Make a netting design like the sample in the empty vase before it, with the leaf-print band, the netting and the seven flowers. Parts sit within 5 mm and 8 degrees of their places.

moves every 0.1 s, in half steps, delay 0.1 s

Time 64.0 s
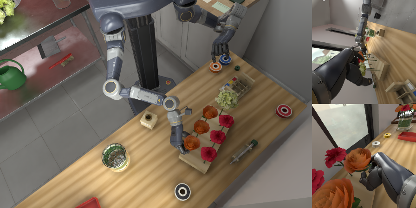C562 R525736315564566461450497414000t518536606i520553608m507543567r490540560l480539554e434712386 L570707424512576436585525546048t515496625i515410626m506456574r490459566l479461560e591733514

R500434502e507464491
R498434502e505462491
R485448506
R465462508
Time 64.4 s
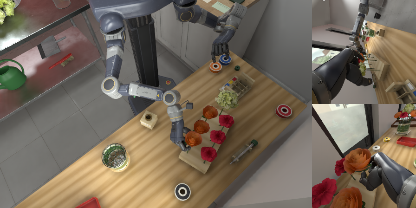C562 R524722316564566461450497414000t518536606i520553608m507543567r490540560l480539554e433706385 L571708424512576436585525546048t515496625i515410626m506456574r490459566l479461560e591733514

R435466511
R411464516e422494506
R399462519500502500500e415490511
R397460519e417492517
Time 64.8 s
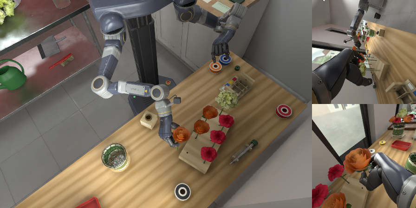C562 R507715318564566460449497414000t518536606i520553608m507543567r490540560l480539554e417704386 L570707424512576436585525546048t515496625i515410626m506456574r490459566l479461560e591733514

R399460519498502502500e420496523
R399460519496502504500e424492526
R399464515494506505500e429492530
R398470509491508507500e433494533
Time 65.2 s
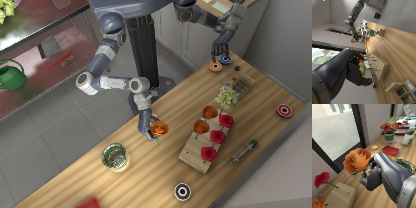C562 R482706322560566455446492416000t518536606i520553608m507543567r490540560l480539554e400703392 L570707424512576436585525546048t515496625i515410626m506456574r490459566l479461560e591733514

R396478505489510509500e438500537
R396486503487514511500e438504541
R400494503487514509500e440504545
R406498504489510509500
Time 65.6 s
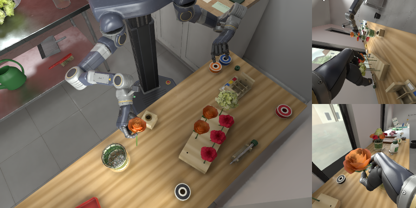C562 R459703322550566444440480423000t518536606i520553608m507543567r490540560l480539554e385703402 L570707424512576436585525546048t515496625i515410626m506456574r490459566l479461560e591733514

R426502504493508507500
R450504503494508505500
R476502503496504504500
R492500503
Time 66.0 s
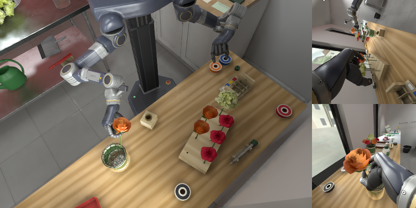C562 R450704322546565440437475426000t518536606i520553608m507543567r490540560l480539554e379706408 L570707424512576436585525546048t515496625i515410626m506456574r490459566l479461560e591732514

hold
hold
hold
hold
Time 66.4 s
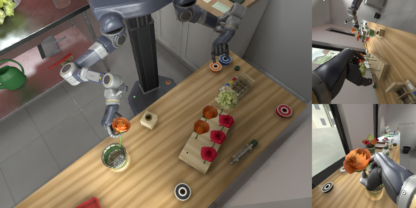C562 R450704322545566440437475426000t518536606i520553608m507543567r490540560l480539554e379706408 L570707424512576436585525546048t515496625i515410626m506456574r490459566l479461560e591732514

hold
R498520498500502498500
R493540495502504496500e501522506
R489554493502504496500e499528510
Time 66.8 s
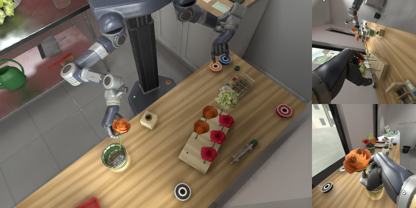C562 R449710321545565439436477427000t518536606i520553608m507543567r490540560l480539554e379709409 L570707424512576436585525546048t515496625i515410626m506456574r490459566l479461560e591732514

R487562493e498538516
R487564493e500540518
R487562493e500536518
R489562493500500502500e502534516
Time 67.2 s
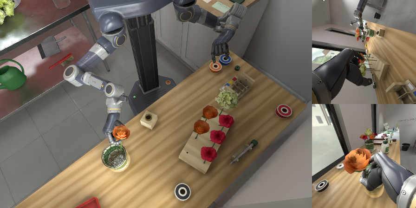C562 R447722319545565439435477427000t518536606i520553608m507543567r490540560l480539554e378717413 L570707424512576436585525546048t515496625i515410626m506456574r490459566l479461560e591732514

R491558495498500502500e504534516
R494546497496500504500e505528512
R496536500497502506500e505522508
R498526502495502507500
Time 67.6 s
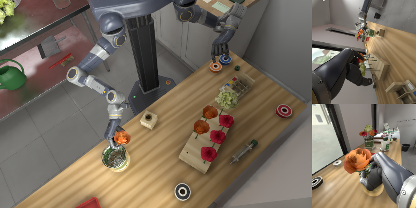C562 R445733318543566438436474428000t518536606i520553608m507543567r490540560l480539554e379723416 L570707424512576436585525546048t515496625i515410626m506456574r490459566l479461560e591733514

R500520504493500507500
R500516504493500507500
R502512504495500507500
hold
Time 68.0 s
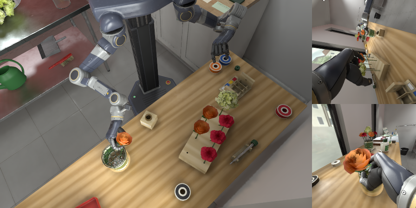C562 R446738318539565435438467429000t518536606i520553608m507543567r490540560l480539554e380727417 L570707424512576436585525546048t515496625i515410626m506456574r490459566l479461560e591732514

hold
hold
Rt500502499i500498499
Rt500501500i500499500
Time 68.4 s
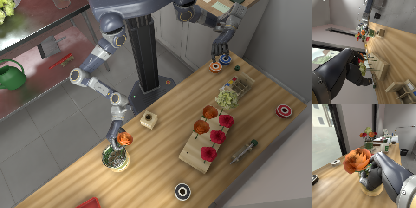C562 R446738318539565435437467429000t518536606i519553608m507543567r490540560l480539554e380727417 L570707424512576436585525546048t515496625i515410626m506456574r490459566l479461560e591732514

Rt500498500i500502500
Rt500497500i500503500
Rt500495501i500504499
Rt500493501i499510500m500500502r500500502l500500501
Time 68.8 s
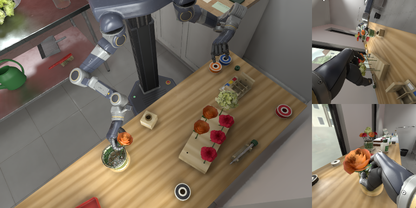C562 R446738318539565435437467429002t518533606i519556608m507543567r490540560l480539554e380727417 L570707424512576436585525546048t515496625i515410626m506456574r490459566l479461560e591732514

Rt499489500i498514500m500500505r500500503l500500502
Rt499493499m500500506r500501503
Rm500500505r500501504l500500502
Rr500500502l500500502
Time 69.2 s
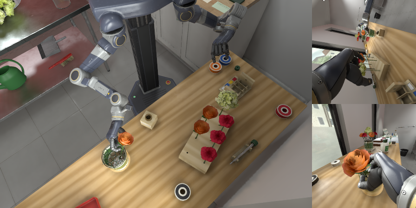C562 R446738318539565435437467429017t517524606i517569608m507543573r491540564l479539557e380727417 L570707424512576436585525546048t515496625i515410626m506456574r490459566l479461560e591732514

Rr500500502
Rl500500502
Rm500500501
hold
R491498509r500500501
R480494522
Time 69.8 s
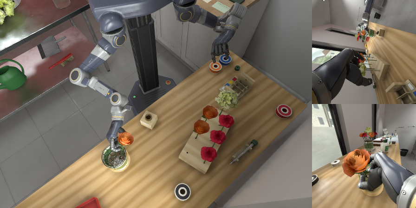C562 R445738319539565435437467429018t517524606i517570608m506543574r491540566l479539559e380727418 L570707424512576436585525546048t515496625i515410626m506456574r490459566l479461560e591732514

R467490534e473496533
R458488543e466492544
R466482554e469494548
R483474568e473494545
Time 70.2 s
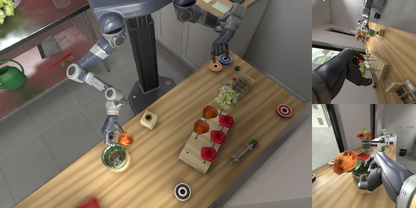C562 R437735328539565434437467430018t517524606i517570608m506543574r491540566l479539559e373726427 L570707424512576436585525546048t515496625i515410626m506456574r490459566l479461560e591732514

R510468577502498500500e481494530
R538466576502494498500e495494507
R563468564504490498500e507494475
R583472545506488497500e524492443
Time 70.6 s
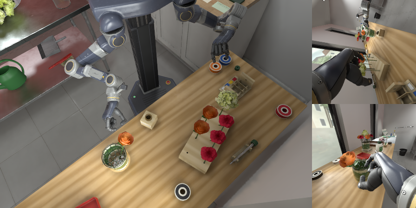C562 R445728343543565437440469427018t517524606i517570608m506543574r491540566l479539559e371725429 L570707424512576436585525546048t515496625i515410626m506456574r490459566l479461560e591733514

R593476522506484497500e536488426
R597482502506482495500e544486423
R597488484508480495500e546486427
R595494470510478495500e549482432
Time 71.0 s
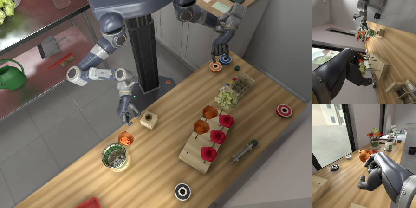C562 R469724344554567449451475416018t517524606i517570608m506543574r491540566l479539559e381722413 L570707424512576436585525546048t515496625i515410626m506456574r490459566l479461560e591732514

R592500462510476495500e548484443
R590502454507474493500e549484450
R585506449507474493500e546486457
R583510445507474493500e550484458
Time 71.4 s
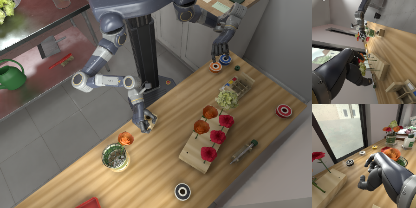C562 R489726334565568465467483407018t517524606i517570608m506543574r491540566l479539559e392718401 L570707424512576436585525546048t515496625i515410626m506456574r490459566l479461560e591733514

R580514441509476493500e552484460
R578516439509476493500e556482462
R578520439507476493500e560480463
R576522438506478495500e567478465
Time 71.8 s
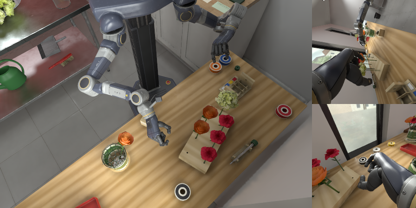C562 R508730321573566483484491402018t517524606i517570608m506543574r491540566l479539559e404714393 L570707424512576436585525546048t515496625i515410626m506456574r490459566l479461560e591732514

R574524436506480495500e575480468
R574524436506482495500e587482471
R568522440504486496500e590488478
R557520448502490496500e587490485
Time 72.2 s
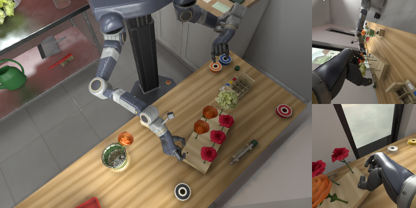C562 R525735309576565496497496400018t517524606i517570608m506543574r491540566l479539559e422710387 L570707424512576436585525546048t515496625i515410626m506456574r490459566l479461560e591732514

R540516461502494498500e574496492
R524508475
R511506487
R501502494
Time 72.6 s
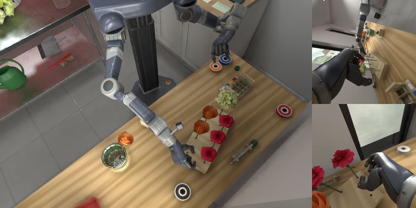C562 R530737304577564497499497400018t517524606i517570608m506543574r491540566l479539559e434709386 L570707424512576436585525546048t515496625i515410626m506456574r490459566l479461560e591732514

R496500498500500500500
hold
hold
hold
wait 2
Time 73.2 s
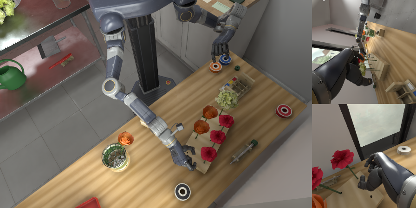C562 R530737303577564498500497400018t517524606i517570608m506543574r491540566l479539559e434710386 L570707424512576436585525546048t515496625i515410626m506456574r490459566l479461560e591733514

R517500504500502498500i499499500
R535500504498506498500t500503500i500497499m500500499r500500499l500501499
R541500504498506498500t500500501i500499500m500501500r499500500l500501500
R538500502500504498500t501503500i501497499m500500499r500500499
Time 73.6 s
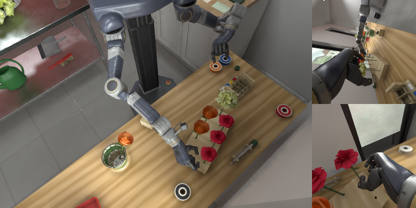C562 R536738304577563495497496400015t517525606i517568607m507543574r490540566l479539559e439709386 L570707424512576436585525546048t515496625i515410626m506456574r490459566l479461560e591732514

R532500503500504500500i500499500m500500501r500500501l500500501
R528498503i500498499m499500500r500500499
R520498502t500501500i500500501r500500501
R514498502t500501500i500498500m500500499r500500499
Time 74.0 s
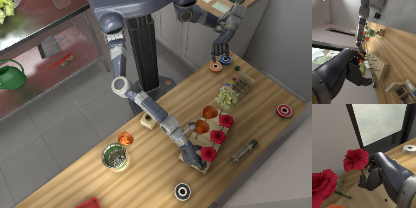C562 R544738303577563494495496400013t517527606i518566607m506543574r490540566l478539560e447708387 L570707424512576436585525546048t515496625i515410626m506456574r490459566l479461560e591732514

R506498503t500499501i500501501m501500500r500500501
Rt500500501m500500501
Ri500501500m500500501
hold
Rt500500499
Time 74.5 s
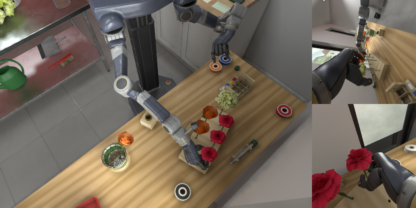C562 R545738304577563494495496400013t517527607i518567608m506543574r490540567l478539560e448708387 L570707424512576436585525546048t515496625i515410626m506456574r490459566l479461560e591732514

hold
Rt500505499i500495500
Rt500505500
hold
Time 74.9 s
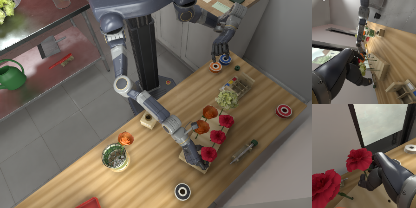C562 R545738304577563494495496400007t517531606i518563608m506543574r490540567l478539560e448708387 L570707424512576436585525546048t515496625i515410626m506456574r490459566l479461560e591733514

Ri500495500
Rt500501500
Rt500501500i500495500
Rt500503500i500495500
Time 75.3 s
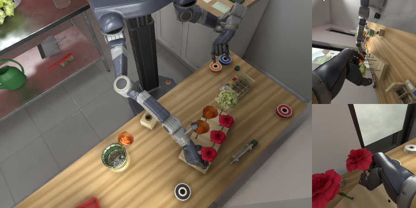C562 R545738304577563494495496400003t517533606i518559608m506543574r490540567l478539560e448708387 L570707424512576436585525546048t515496625i515410626m506456574r490459566l479461560e591733514

Rt500503500i500495500
Rt500503500i501495500
Rt500503500i501495500
Rt500499500i500499500
